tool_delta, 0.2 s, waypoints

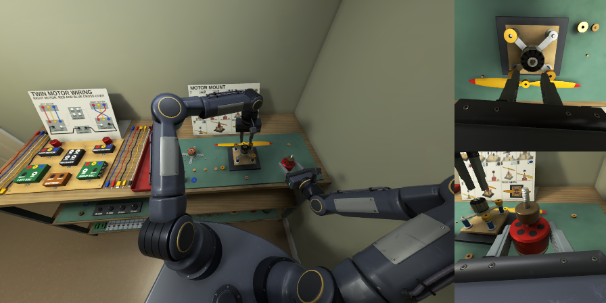R 276 584 388, -26 26 93, 96 0 27, 57. L 93 561 516, 0 100 -1, -100 0 0, 34. Base. Head 20 52. Camera 716, 0 79 62, 100 0 0

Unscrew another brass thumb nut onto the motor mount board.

R501500500500500500490 L482474502500499531500 B500500500 E499500
